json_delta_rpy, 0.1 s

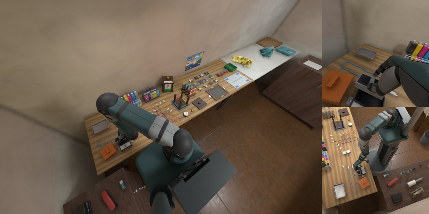R 435 265 111, 2 50 -87, 100 -5 -1, 10, tips 16 30 124, 16 65 125, 7 44 66. Base. Camera -2 133 1016, 46 -31 -83, -55 -83 0

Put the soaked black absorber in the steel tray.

{"arm": {"position": {"x": 19.4, "y": 9.9, "z": 0.4}, "grip": 0.00}}
